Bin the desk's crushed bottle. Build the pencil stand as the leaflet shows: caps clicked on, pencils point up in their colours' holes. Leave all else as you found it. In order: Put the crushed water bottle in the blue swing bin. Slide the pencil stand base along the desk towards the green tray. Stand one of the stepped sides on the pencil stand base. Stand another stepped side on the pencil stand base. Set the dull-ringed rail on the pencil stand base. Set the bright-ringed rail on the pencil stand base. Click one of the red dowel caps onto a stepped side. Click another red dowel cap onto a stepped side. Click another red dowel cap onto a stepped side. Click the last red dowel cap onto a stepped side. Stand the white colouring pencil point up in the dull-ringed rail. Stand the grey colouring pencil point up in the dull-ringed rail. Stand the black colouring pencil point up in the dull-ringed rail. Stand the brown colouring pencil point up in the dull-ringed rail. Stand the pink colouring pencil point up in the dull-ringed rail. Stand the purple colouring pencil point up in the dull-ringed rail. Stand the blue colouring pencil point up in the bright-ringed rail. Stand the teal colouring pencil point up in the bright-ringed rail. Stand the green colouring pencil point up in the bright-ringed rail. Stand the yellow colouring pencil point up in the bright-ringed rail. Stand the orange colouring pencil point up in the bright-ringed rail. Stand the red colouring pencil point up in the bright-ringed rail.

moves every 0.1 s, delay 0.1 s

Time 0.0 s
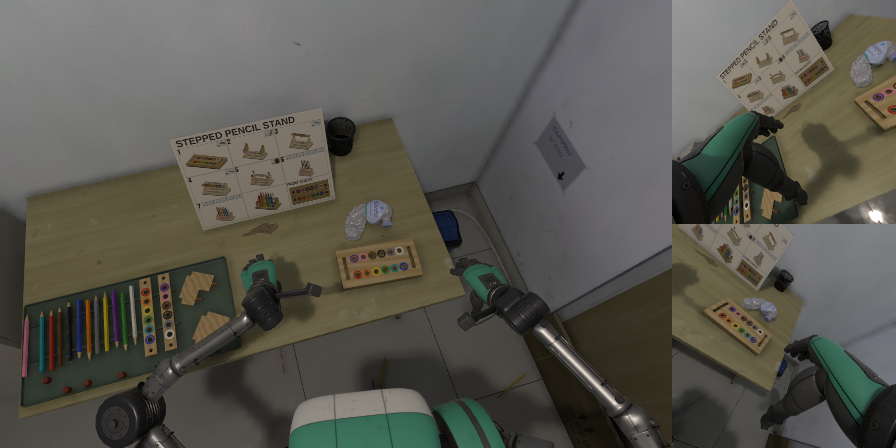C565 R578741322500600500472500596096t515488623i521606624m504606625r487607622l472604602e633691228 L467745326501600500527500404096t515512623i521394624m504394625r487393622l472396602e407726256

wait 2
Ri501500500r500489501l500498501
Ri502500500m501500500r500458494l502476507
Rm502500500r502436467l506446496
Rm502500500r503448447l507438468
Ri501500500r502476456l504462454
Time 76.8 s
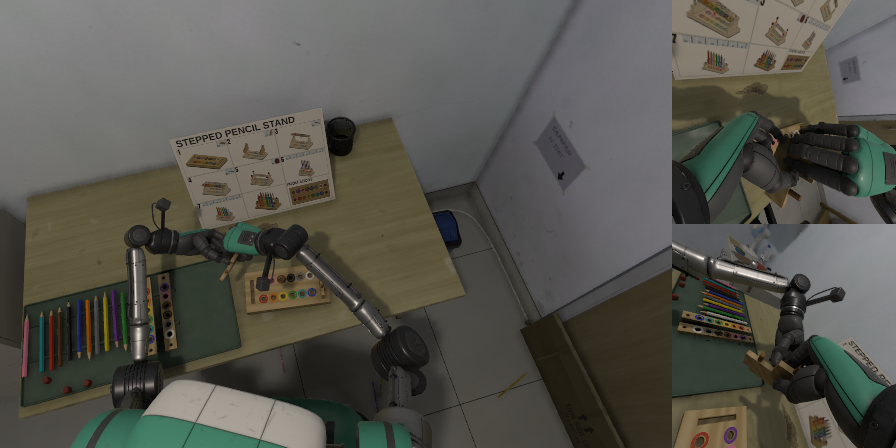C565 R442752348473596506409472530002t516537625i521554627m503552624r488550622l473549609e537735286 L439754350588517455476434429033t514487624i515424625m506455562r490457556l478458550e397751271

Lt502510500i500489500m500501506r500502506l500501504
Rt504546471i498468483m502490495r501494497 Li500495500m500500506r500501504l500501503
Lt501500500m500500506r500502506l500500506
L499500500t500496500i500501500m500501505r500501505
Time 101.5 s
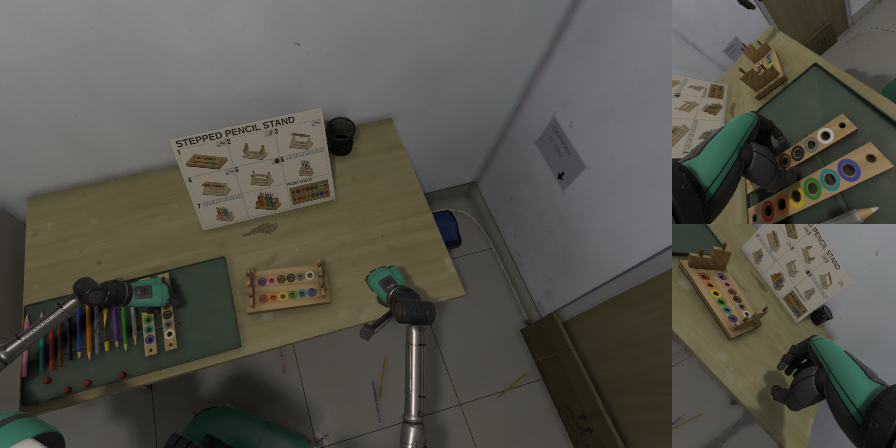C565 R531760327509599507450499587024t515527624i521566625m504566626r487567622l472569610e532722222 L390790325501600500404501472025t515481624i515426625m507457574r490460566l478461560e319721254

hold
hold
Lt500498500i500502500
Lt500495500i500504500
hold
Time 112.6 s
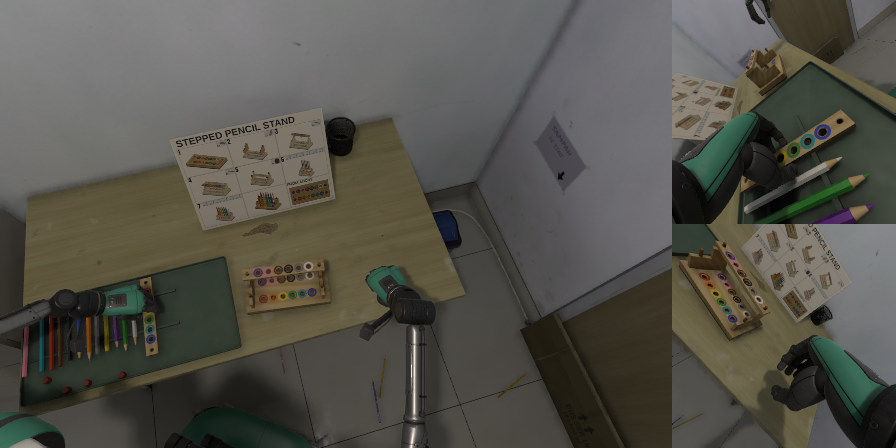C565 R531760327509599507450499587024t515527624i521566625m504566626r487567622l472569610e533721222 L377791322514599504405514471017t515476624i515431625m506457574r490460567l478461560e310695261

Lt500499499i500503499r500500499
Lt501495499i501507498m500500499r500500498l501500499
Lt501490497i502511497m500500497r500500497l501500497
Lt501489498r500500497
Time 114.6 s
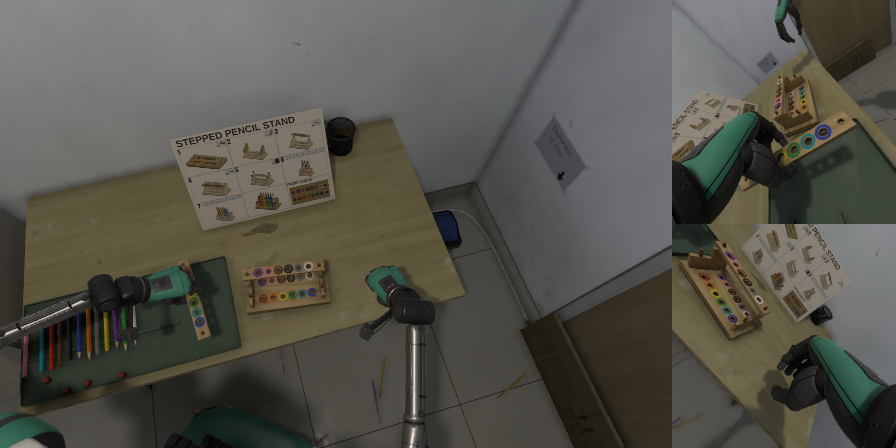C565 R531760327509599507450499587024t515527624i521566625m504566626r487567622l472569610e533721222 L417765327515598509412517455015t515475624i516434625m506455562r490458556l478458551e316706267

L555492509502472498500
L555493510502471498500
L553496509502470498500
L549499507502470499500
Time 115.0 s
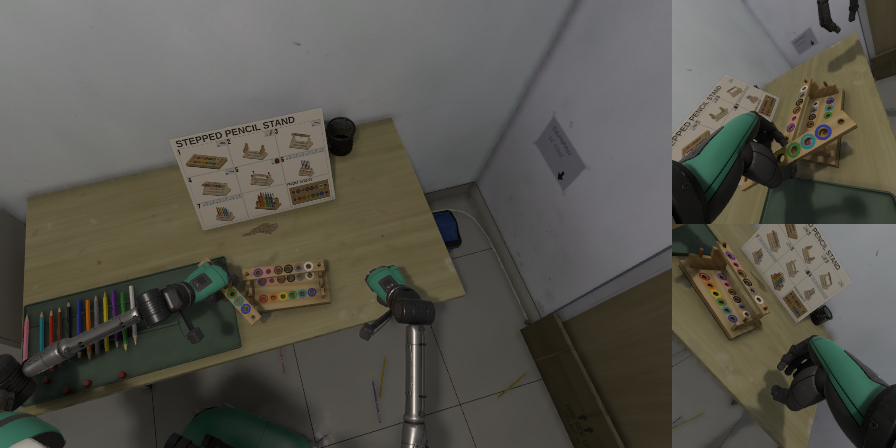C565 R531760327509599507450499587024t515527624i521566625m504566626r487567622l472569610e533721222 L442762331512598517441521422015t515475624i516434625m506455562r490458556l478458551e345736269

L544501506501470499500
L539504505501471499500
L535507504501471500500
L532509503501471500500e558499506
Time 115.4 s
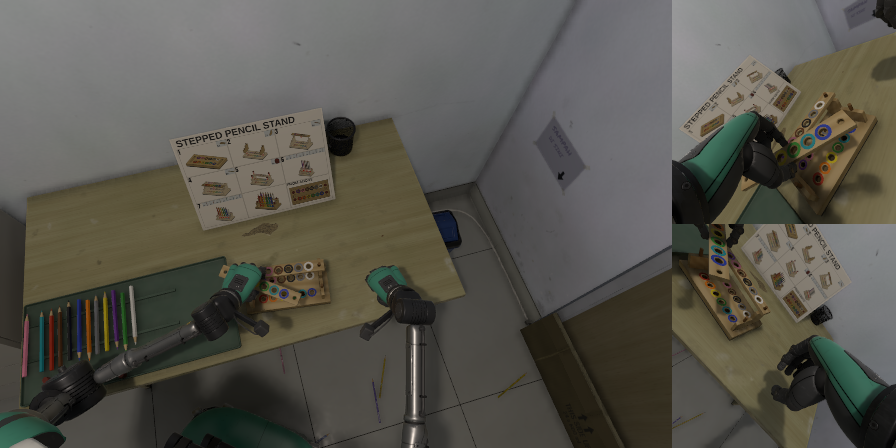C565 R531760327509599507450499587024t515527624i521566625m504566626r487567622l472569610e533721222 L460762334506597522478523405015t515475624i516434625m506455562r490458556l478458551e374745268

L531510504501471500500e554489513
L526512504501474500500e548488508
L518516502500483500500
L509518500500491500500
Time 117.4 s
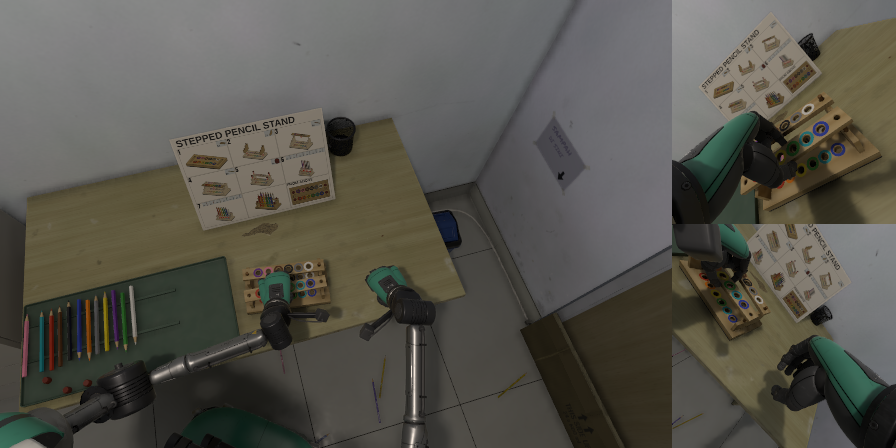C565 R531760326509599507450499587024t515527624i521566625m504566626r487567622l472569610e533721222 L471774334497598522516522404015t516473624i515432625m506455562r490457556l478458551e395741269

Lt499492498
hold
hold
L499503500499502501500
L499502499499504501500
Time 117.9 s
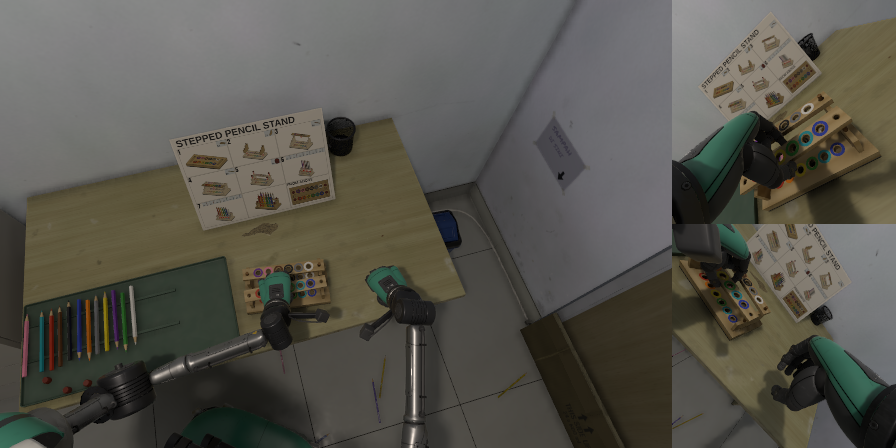C565 R531760326509599507450499587024t515527624i521566625m504566626r487567622l472569610e533721222 L471775334497598522515522404015t516473623i515432625m506455562r490457556l478458551e395741269

L500503499498504501500
L500504499499503501500
L500506500499502501500
L499507499
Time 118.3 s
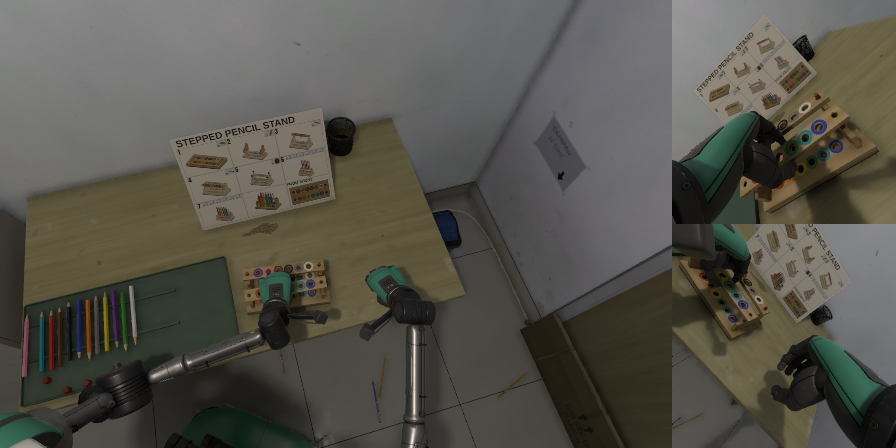C565 R531760326509599507450499587024t515527624i521566625m504566626r487567622l472569610e533721222 L471775334497598521510521403015t516473623i515432625m506455562r490457556l478458551e394742269

L499507499
L500503500t500494499i501507499
hold
Lt500497500i500503500
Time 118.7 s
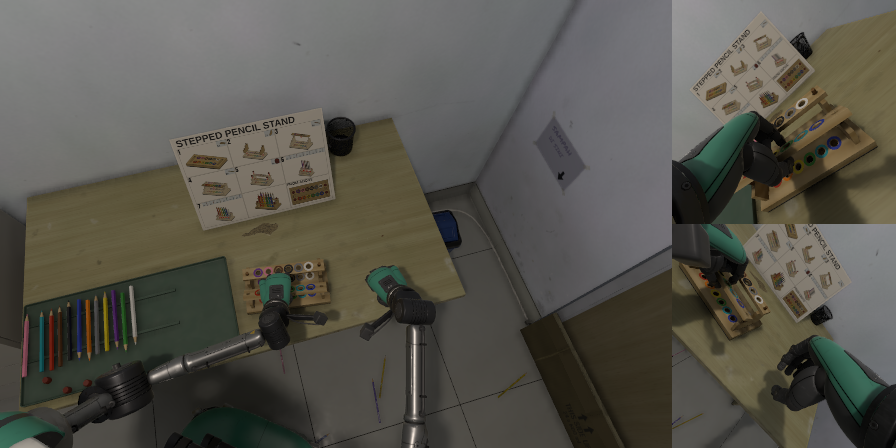C565 R531760327509599507450499587024t515527624i521566625m504566626r487567622l472569610e533721222 L471777334497598520510520403001t516465622i517443623m506455562r490457556l478458551e394742269

Lt500497500i500504500
Lt500496499i500504499
L500499500t500496499i500504499
L500496500t500496499i500504499
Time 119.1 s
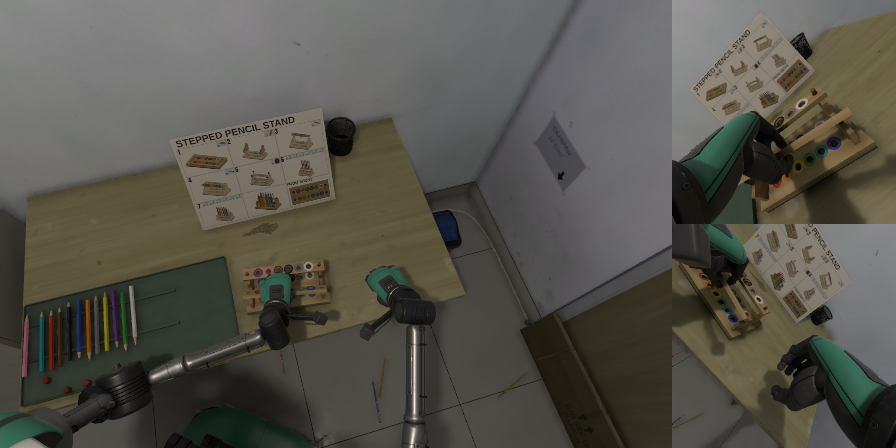C565 R531760327509599507450499587024t515527624i521566625m504566626r487567622l472569610e533721222 L471777334497598520510520403000t516461621i517446623m506455562r490457556l478458551e394742269

L500491500
L500483500
L499477500t500497500i500504499
L500480500
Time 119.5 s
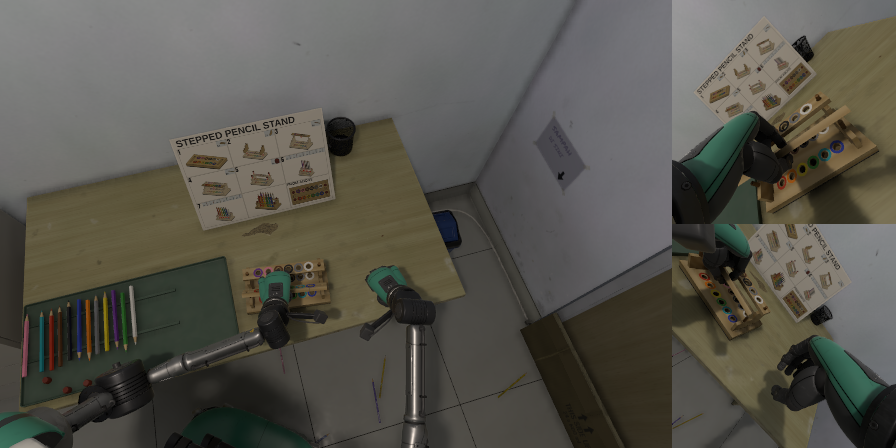C565 R531760327509599507450499587024t515527624i521566625m504566626r487567622l472569610e533721222 L471772334497598520510520403000t516461622i517447623m506455562r490457556l478458551e394741269

L500487500t501496499i501504499
L500493499t501495499i501505499
hold
L500499500t500495499
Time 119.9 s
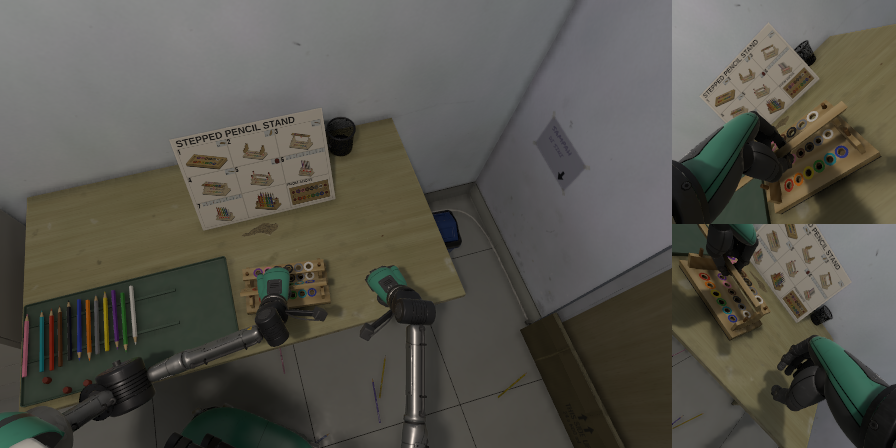C565 R531760327509599507450499587024t515527624i521566625m504566626r487567622l472569610e533721222 L471767334497598520510520403000t516461622i517447624m506455562r490457556l478458551e395741270

Lt500494498i501506498
hold
hold
L496498499501502500500e492500503
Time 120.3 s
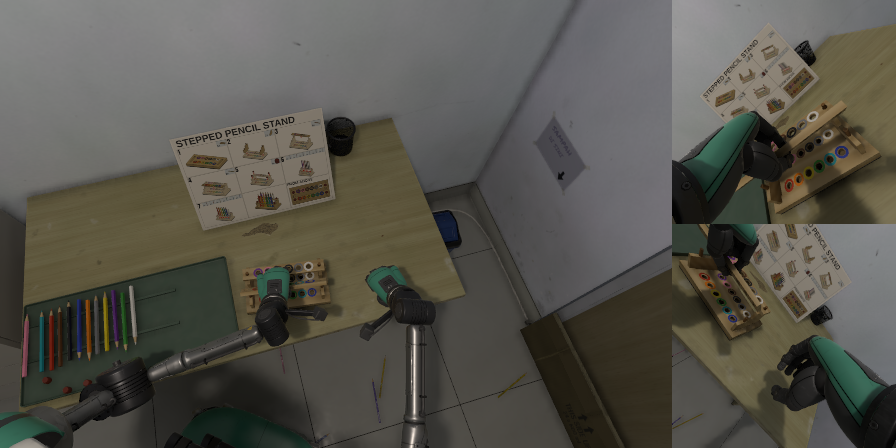C565 R531760327509599507450499587024t515527624i521566625m504566626r487567622l472569610e533721222 L471767334497598520510520403000t516460622i517448624m506455562r490457556l478458551e395741270

L492497499501504500500
L488496498501506499500
L484496498501508499500
L473495497502512499500
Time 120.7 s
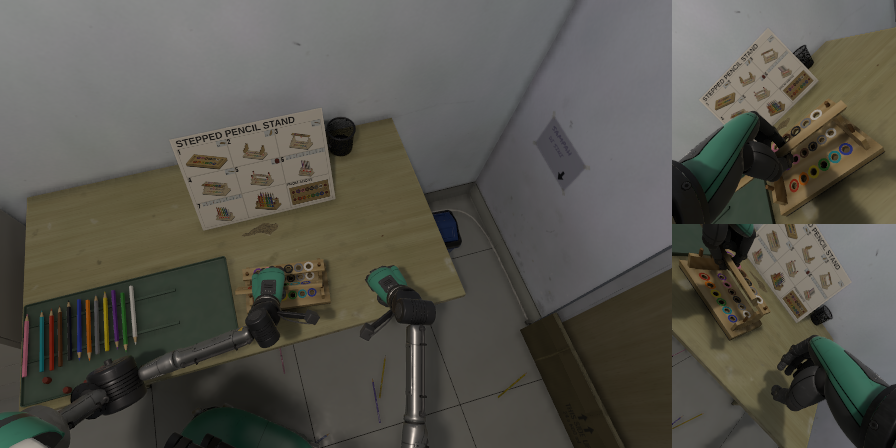C565 R531760327509599507450499587024t515527624i521566625m504566626r487567622l472569610e533721222 L468766333499598522503522402000t516460622i517448624m506455562r490457556l478458551e390741271

L464493495502517499500
L459494494503519499500
L459495494503519499500
L460498494503520500500e433485495
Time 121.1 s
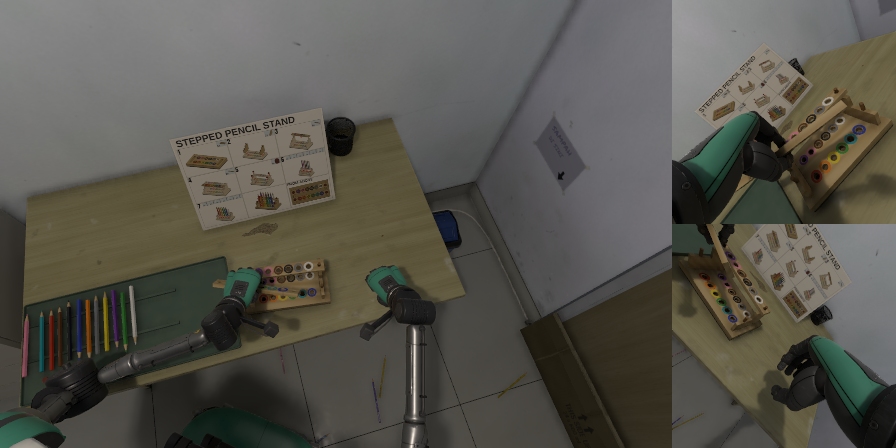C565 R531760327509599507450499587024t515527624i521566625m504566626r487567622l472569610e533721222 L453764332506597525481526405000t516460622i517448624m506455562r490457556l478458551e368743270

L460500494503520499500e432477495
L460503495503520499500e433469492
L460505494502520499500
L459505495503520499500
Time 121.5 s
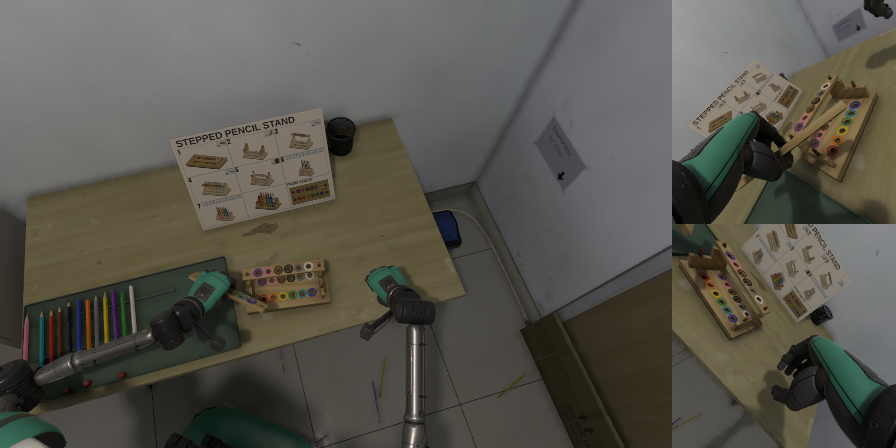C565 R531760327509599507450499587024t515527624i521566625m504566626r487567622l472569610e533721222 L434764330516595527452531418000t516460622i517448624m506455562r490457556l478458551e334730266

L459507495503519499500
L460507495502519499500
L460508495502520499500
L459510496503520499500
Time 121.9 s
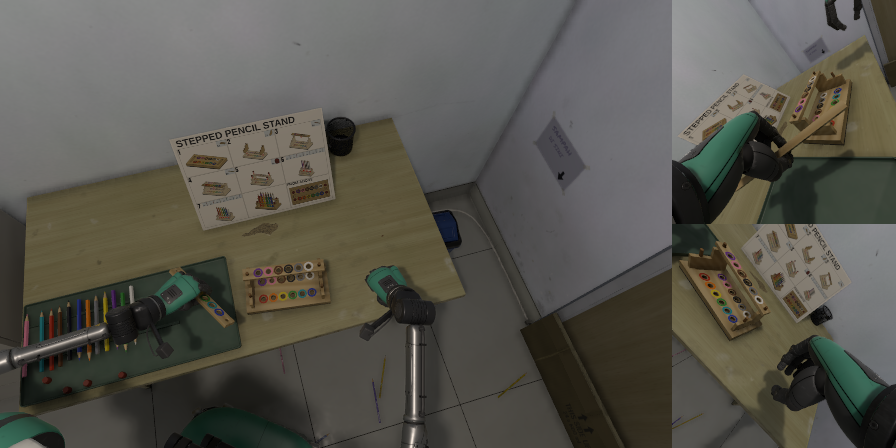C565 R531760327509599507450499587024t515527624i521566625m504566626r487567622l472569610e533721222 L417767328524594525432535436000t516460622i517448624m506455562r490457556l478458551e315707264

L460513495503520498500
L462515496502518498500
L464515497502517499500
L463517497503517499500
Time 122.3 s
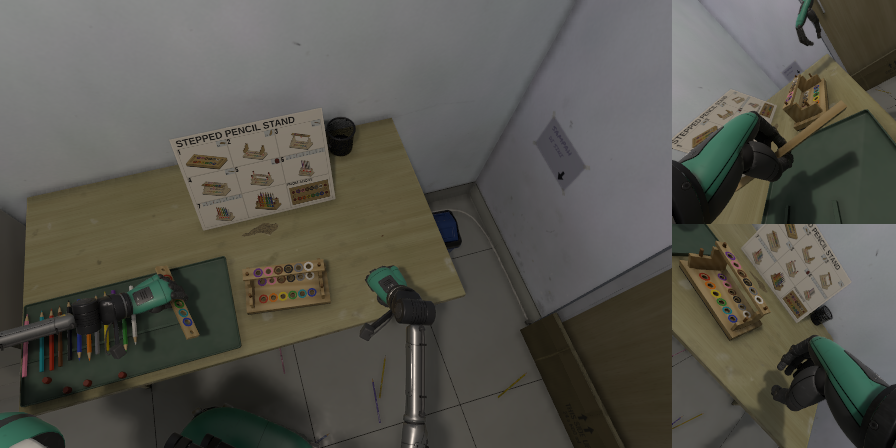C565 R531760326509599507450499587024t515527624i521566625m504566626r487567622l472569610e533721222 L402773327532592523418539458000t516460622i517448624m506455562r490457556l478458551e311691265

L462523494502518499500
L468527494501515499500
L481527496501510499500
L492523498500505500500
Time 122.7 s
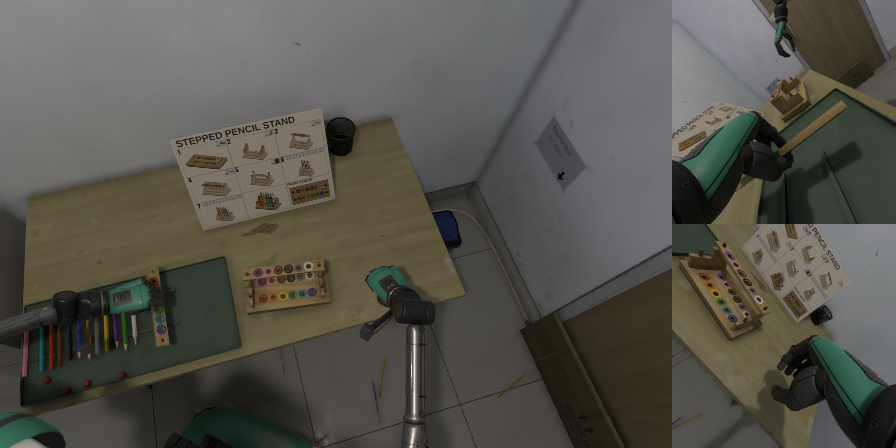C565 R531760327509599507450499587024t515527624i521566625m504566626r487567622l472569610e533721222 L390782325537591518412541476000t516460622i517448624m506455562r490457556l478458551e311691265

L498515499
L500507500
L500503500
L500501500
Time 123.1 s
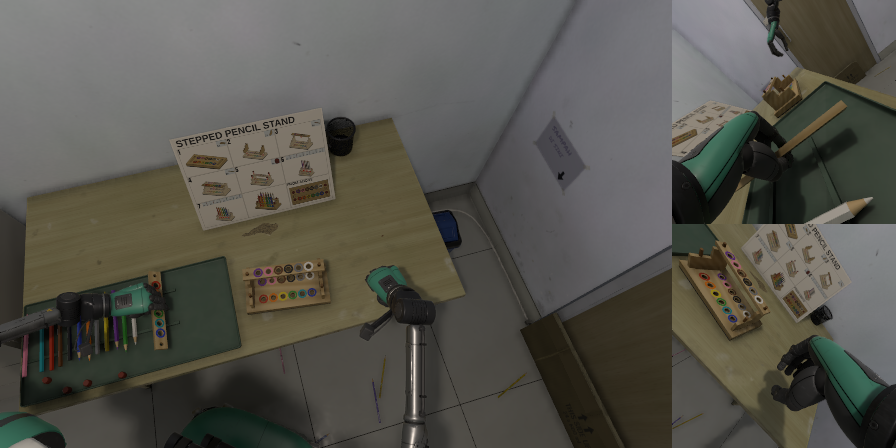C565 R531760327509599507450499587024t515527624i521566625m504566626r487567622l472569610e533721222 L388788325538591517411541479000t516460622i517448624m506455562r490457556l478458551e312697265

hold
hold
L501500500
L501503498501500500500
L501506497
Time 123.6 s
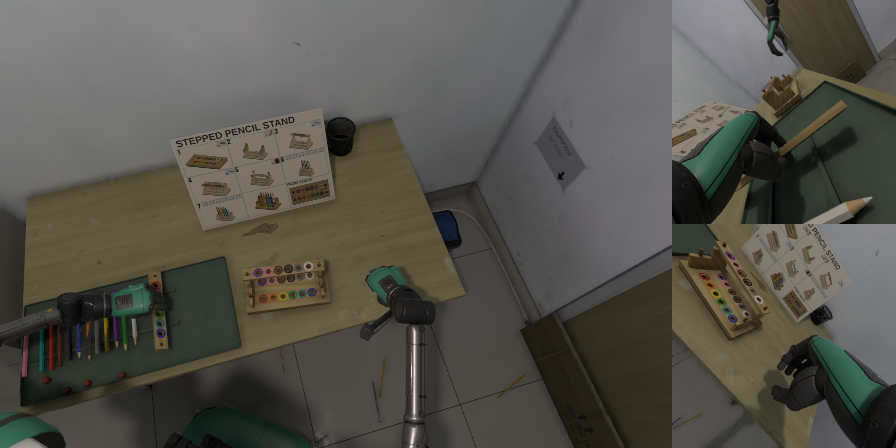C565 R531760327509599507450499587024t515527624i521566625m504566626r487567622l472569610e533721222 L389789325538591517411541479000t516460622i517448624m506455562r490457556l478458551e313697265

L501507497501500501500
L501506499t500496499i500505498
L501503500t500499500i500502500
L502500501500500501500t500501500i500499500
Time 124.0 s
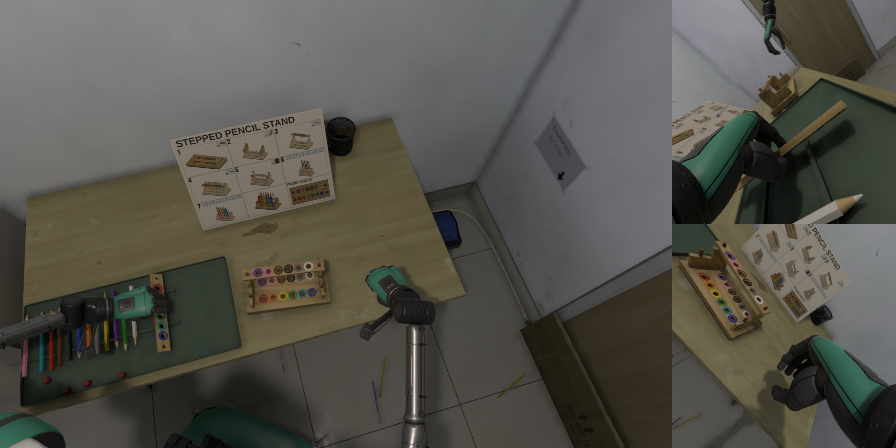C565 R531760327509599507450499587024t515527624i521566625m504566626r487567622l472569610e533721222 L389792324537591518411540479000t516461623i517447624m506455562r490457556l478458551e313699265

L503498500t500501500i500499500
L503498500499500502500t500502500i500498500
L502498501t500502500i500497500
L502498501500500502500t500506500i500493500m500500502r500501501l500501501
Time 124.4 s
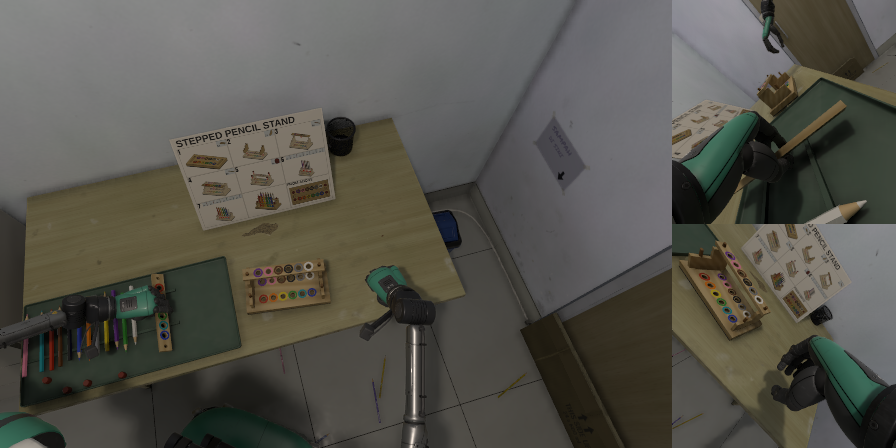C565 R531760327509599507450499587024t515527624i521566625m504566626r487567622l472569610e533721222 L390791324535592517410538479000t516463623i517446624m506455562r490457556l478458551e313699265

L502498500t500507501i499492501m500503504r500501502l500502504
L502498500500500501500t499507501i498493501m500501505r500502506l500501503
L502498500499500501500i498495501m500501508r500501504l501502503
Ll501501504
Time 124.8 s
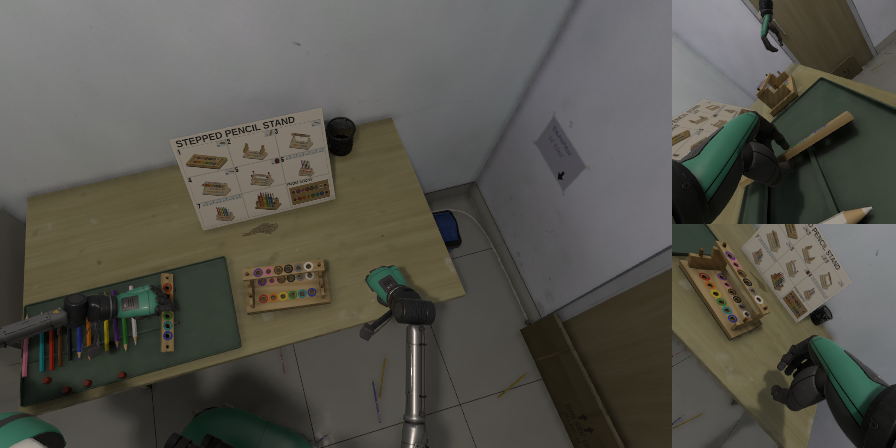C565 R531760327509599507450499587024t515527624i521566625m504566626r487567622l472569610e533721222 L391790325533593517409537479009t515471624i515437625m506457568r490459560l478460555e313698266

Lt500501500m500500505r500502503l501501504
Lr500502503
Lm500500502r500501503
Lm500500502l500500501
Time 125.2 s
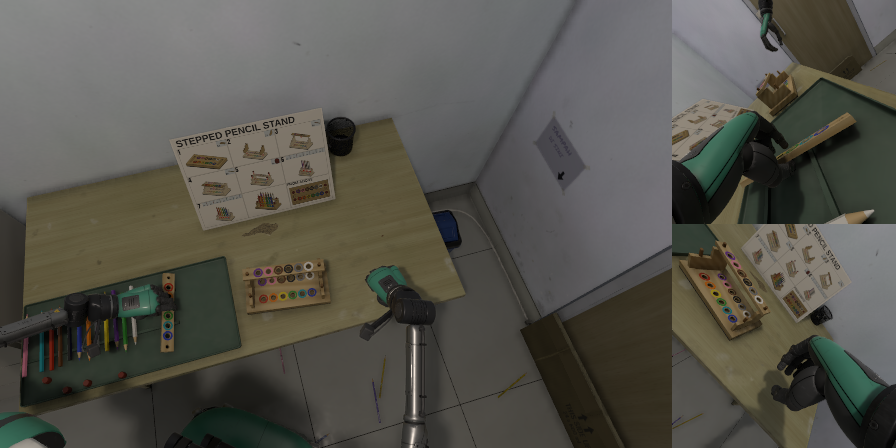C565 R531760327509599507450499587024t515527624i521566625m504566626r487567622l472569610e533721222 L391790324533593517409536478011t515472624i515435625m506457573r490461564l479461559e313698266

Lt500503500i500497500r500499501
L500501500499500504500t500509500i500492500r500499501
L500501500497500510500t500511500i500490500r500499501
L499501500496500513500t500512501r500499501
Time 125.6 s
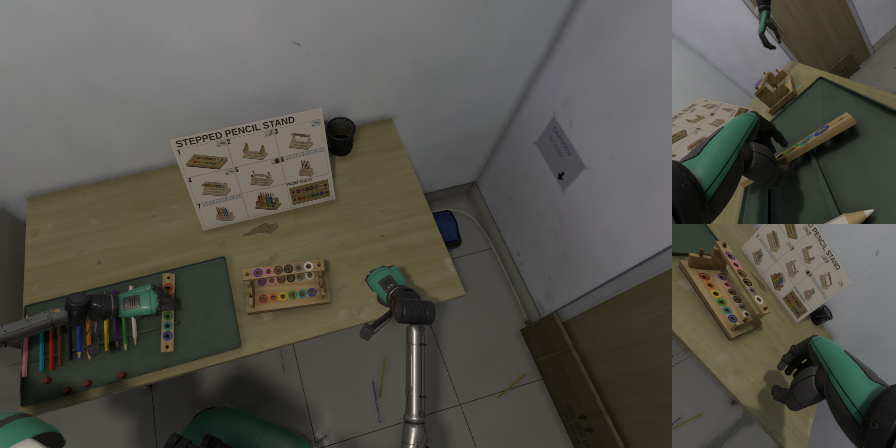C565 R531760326509599507450499587024t515527624i521566625m504566626r487567622l472569610e533721222 L391791324527595515407530478018t515475623i515428625m506457574r490460565l478461559e313697267

L498502500496500512500t500512501r500500501
L498502499497500510500t500510501
L497502499498499508500t500509501
L496502498498499505500
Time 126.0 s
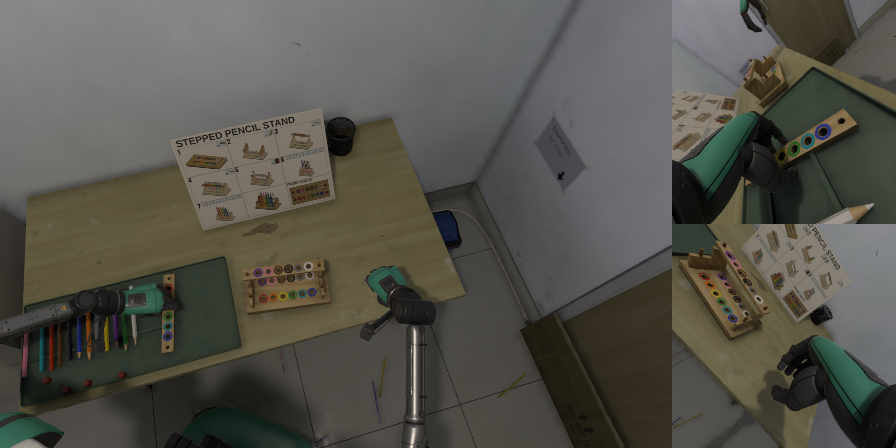C565 R531760326509599507450499587024t515527624i521566625m504566626r487567622l472569610e533721222 L390791324513598511404516477027t515483624i515425625m506457574r490460566l478461559e314695269

L495502498499500503500t501506500
L496501498499500502500t501504500
L497501499
L498501499t501502500
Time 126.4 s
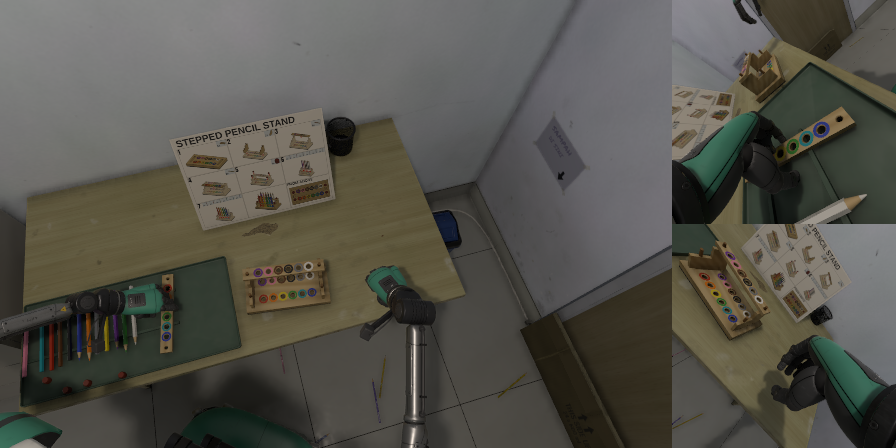C565 R531760326509599507450499587024t515527624i521566625m504566626r487567622l472569610e533721222 L388791324509599510404511476032t515487624i515424625m506457574r490460566l478461559e314693269

Lt500500501
Lt500500501
Lt500499500
Lt500499500
Li500501500
L502501500498503498500t500495500i500502500
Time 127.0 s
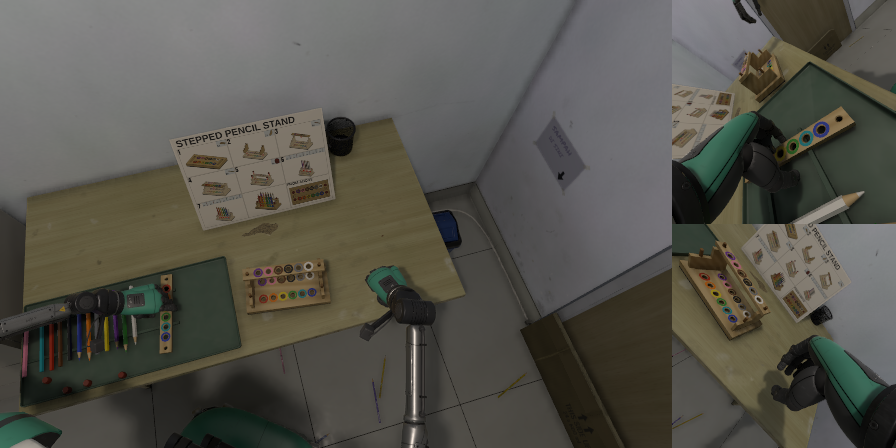C565 R531760326509599507450499587024t515527624i521566625m504566626r487567622l472569610e533721222 L388791324508599510404511476030t515486625i515424625m506457574r490460566l478461559e314693269

L504500501496505497500t500495500
L505500501496506496500t500497500i500502500
L505501501497505496500t501493499i501507499m500500499r500500499l501499499
L504501500498503497500t501489498i501511498m500500497r500500497l501499497
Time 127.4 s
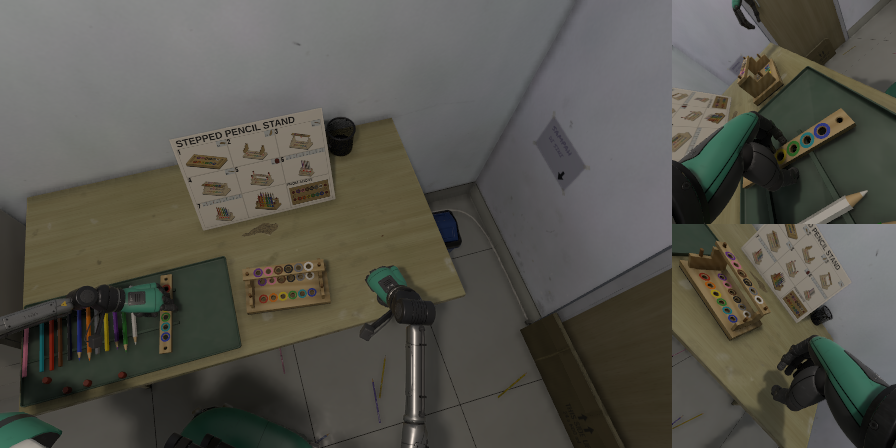C565 R531760326509599507450499587024t515527624i521566625m504566626r487567622l472569610e533721222 L389791324512599505403513481026t515482625i515426625m506457574r490460566l478461559e315695270

L502501500t501488498i501511498
Lt499502501i499495501m500500501r500500501l500500501
Lt499503501i499496501
Lt500498500i500502500
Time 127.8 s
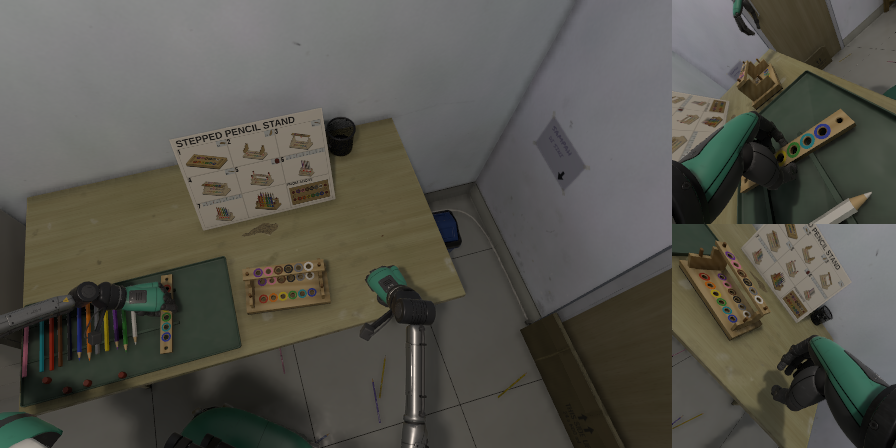C565 R531760327509599507450499587024t515527624i521566625m504566626r487567622l472569610e533721222 L390791324514599503402515483017t516476624i516431625m506457573r490460564l479461558e315696271

Lt500492498i501509498m500500498r500499498l500500498
Lt500489498i501512498m500500497r500500497
Lm500500497l501500497
Lm500500497r500500497l501499498
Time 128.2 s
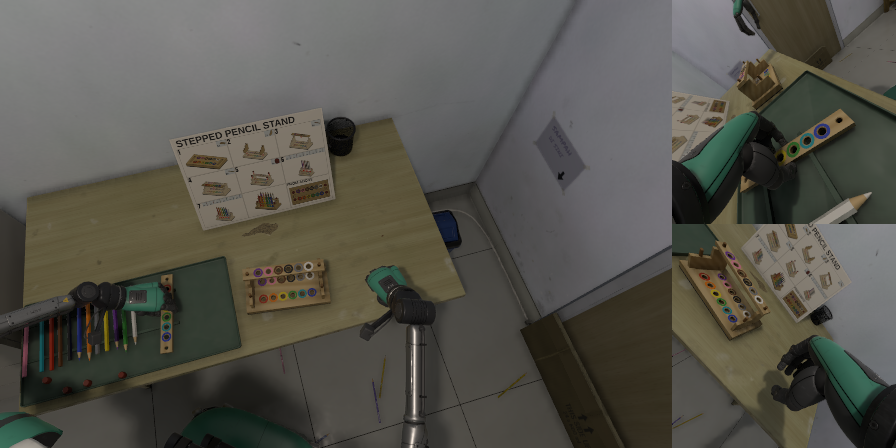C565 R531760327509599507450499587024t515527624i521566625m504566626r487567622l472569610e533721222 L390791324514599503403515483015t515474624i515433625m507457571r490460563l478461557e315696271

Lt501490498i501510498m500500497r500500497l501499498
Lt501489498m500500497l500500498
Lm500500497r500500497l500500498
L500499500
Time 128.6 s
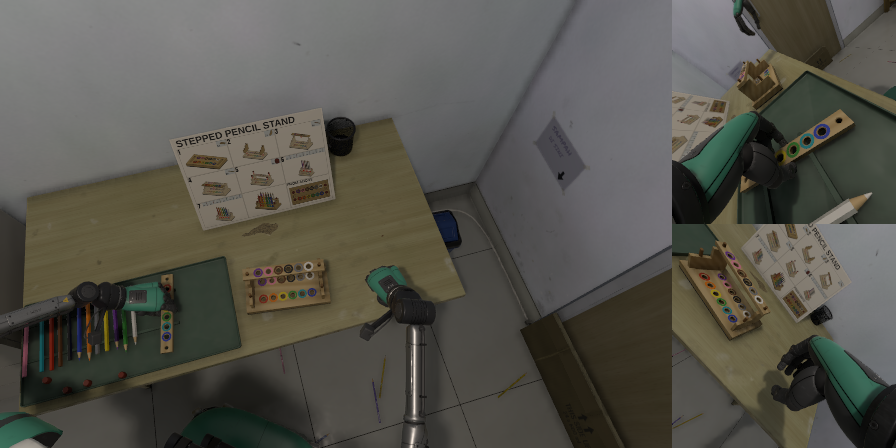C565 R531760327509599507450499587024t515527624i521566625m504566626r487567622l472569610e533721222 L390791324514599503403515483014t515474624i515433625m507457567r490460560l479460554e315696271

L500492500i502511497m500500497r500499497l500499498
L500482500
L503471500500499498500
L507463501501496496500m500499498r499499499l500499499
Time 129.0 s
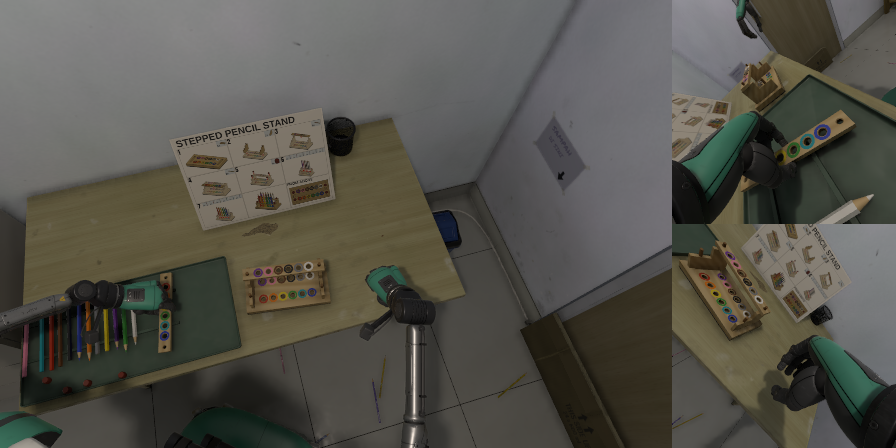C565 R531760327509599507450499587024t515527624i521566625m504566626r487567622l472569610e533721222 L390785324515599503403516483014t515474624i516434625m507457564r490459557l478459552e314692269

L513467502501492492500
L519477502501489488500
L522484503502488486500m500499499r500498499
L523485503502487485500
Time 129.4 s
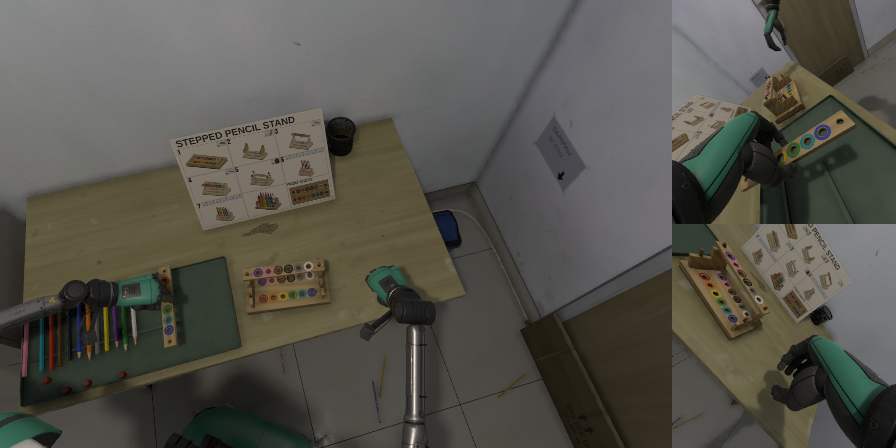C565 R531760327509599507450499587024t515527624i521566625m504566626r487567622l472569610e533721222 L398773325529595508410531470015t515474624i516434625m507456563r490458556l478458551e312688267

L522486503502487487500
L522488503501488490500
L522489502500489491500
L520491502500490492500
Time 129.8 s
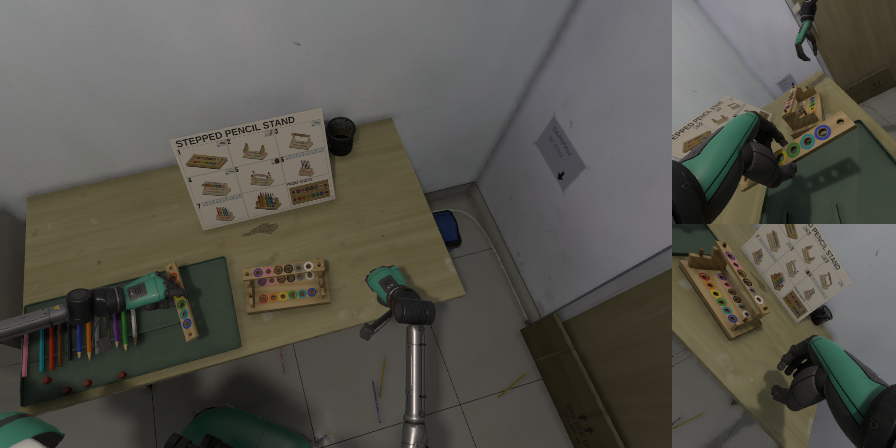C565 R531760327509599507450499587024t515527624i521566625m504566626r487567622l472569610e533721222 L408768326542589516422545455015t515474624i516434625m507455562r490457556l478458551e312690266

L518493502500491494500
L519493501499491495500
L520493502499490495500
L524491504498486495500e513567464
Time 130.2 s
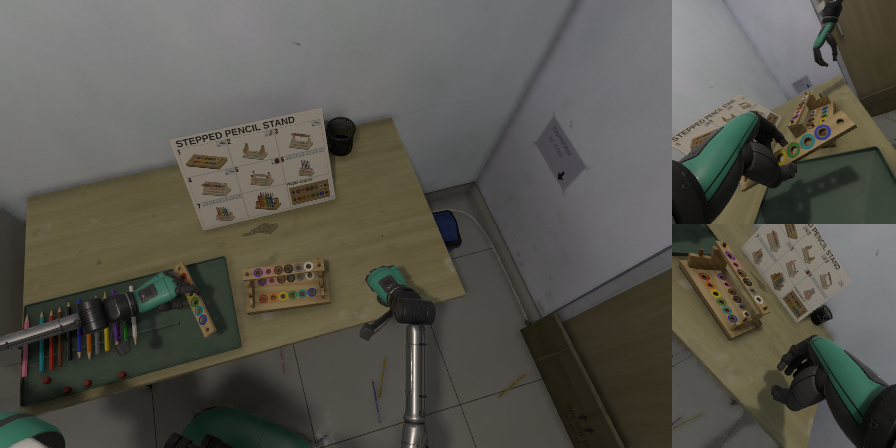C565 R531760327509599507450499587024t515527624i521566625m504566626r487567622l472569610e533721222 L416765326547586520433549444015t515474624i516434625m507455562r490457556l478458551e312704260

L529489506497483495500e529581458
L533489507496481496500e546582460
L535490507495481497500
L536489507495481497500
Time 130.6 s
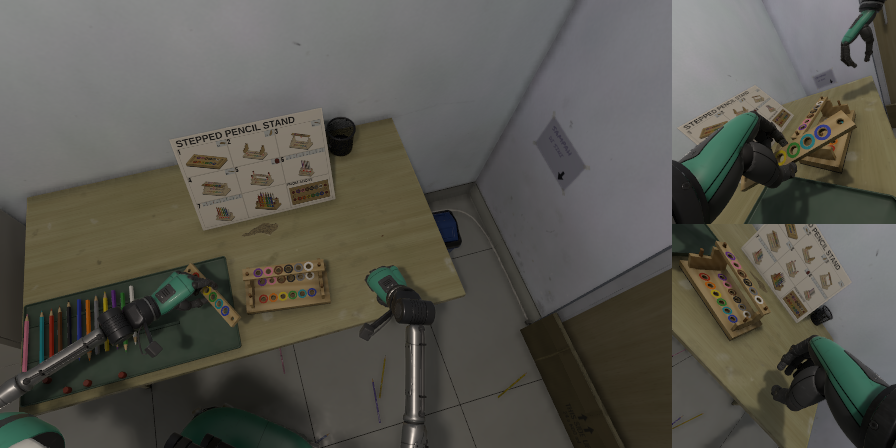C565 R531760327509599507450499587024t515527624i521566625m504566626r487567622l472569610e533721222 L428762329546585526452548426015t515474624i516434625m507455562r490457556l478458551e329735245

L536490506495481497500t502489497
L537491505495481498500
L537493505495481499500e573527491
L536495504494481501500e562515503
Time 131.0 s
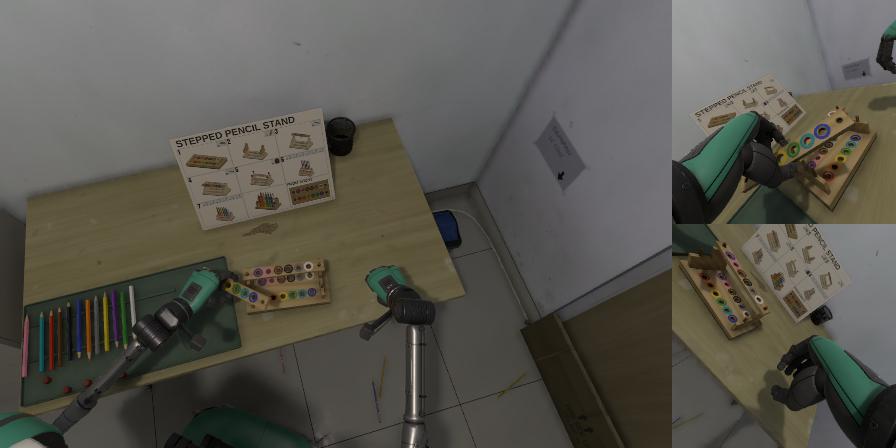C565 R531760327509599507450499587024t515527624i521566625m504566626r487567622l472569610e533721222 L443759331540586530476542413015t516475624i516434625m507455562r490457556l478458551e359752238

L535497504494482504500e551506516
L533497505495483506500e545500523
L530500505495484508500e542497526
L528501505495485510500e540493528
